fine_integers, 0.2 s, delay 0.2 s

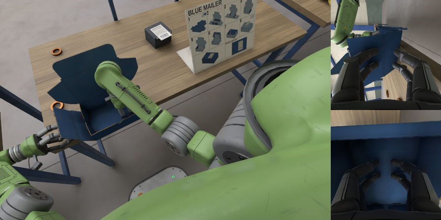R 479 -31 816, 2 0 -100, -100 0 -2, 24, tips 18 -22 145, 18 19 144, -18 20 144, -18 -21 145. L 459 210 867, 6 -98 -19, -2 19 -98, 34, tips 18 25 147, 18 -25 147, -18 -25 146, -18 25 147. Base. Camera 86 -29 1479, 40 -22 -89, -48 -88 0
47902,-3080,81575,-22116,22096,-173,2426,1844,-2158,14521,1842,1868,14439,-1842,1956,14446,-1842,-2059,14510,45917,21027,86682,-897,23927,-19789,3355,1812,2486,14688,1842,-2469,14651,-1842,-2476,14641,-1842,2490,14671,0,0,0

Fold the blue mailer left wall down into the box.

47598,-3174,80466,-22169,22226,36,3152,1828,-2387,14666,1842,2361,14690,-1842,2412,14613,-1842,-2313,14593,48067,15493,86726,-345,23177,-21056,3378,1813,2555,14710,1842,-2561,14711,-1842,-2563,14689,-1842,2459,14664,-3,-10,-2
